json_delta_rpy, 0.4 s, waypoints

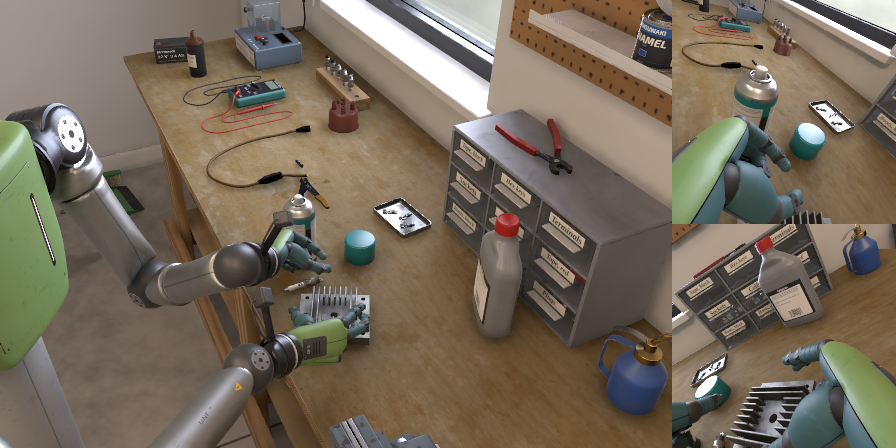R 532 160 79, -11 91 -40, 99 12 0, 96, tips 15 -13 123, 24 104 125, 7 106 126, -10 40 66, -21 39 60. L 502 276 93, 72 31 -61, 41 -91 2, 12, tips 16 -27 123, 16 -63 124, 6 -44 73, -10 -40 65, -22 -39 59. Camera 682 -644 887, -13 79 -60, 99 16 -1

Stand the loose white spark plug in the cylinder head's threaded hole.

{"right": {"position": {"x": -0.1, "y": 0.1, "z": 0.0}, "thumb": {"thumb_x": -0.1, "thumb_y": -0.1, "thumb_z": 0.6}, "index": {"index_x": 0.1, "index_y": 1.5, "index_z": -0.2}, "middle": {"middle_x": -0.1, "middle_y": -0.2, "middle_z": 0.1}, "ring": {"ring_x": -0.1, "ring_y": -0.3, "ring_z": -0.7}, "little": {"little_x": 0.8, "little_y": 0.1, "little_z": -0.7}}, "left": {"position": {"x": -70.5, "y": 1.4, "z": -29.1}, "rotation": {"roll": -0.9, "pitch": 3.2, "yaw": 5.2}, "grip": 0.15, "thumb": {"thumb_x": -0.7, "thumb_y": 0.5, "thumb_z": 1.4}, "index": {"index_x": -1.4, "index_y": -4.3, "index_z": 1.1}, "middle": {"middle_x": 0.0, "middle_y": 0.0, "middle_z": 1.1}, "ring": {"ring_x": 0.0, "ring_y": 0.3, "ring_z": 1.2}, "little": {"little_x": 0.4, "little_y": 0.0, "little_z": 0.5}}}
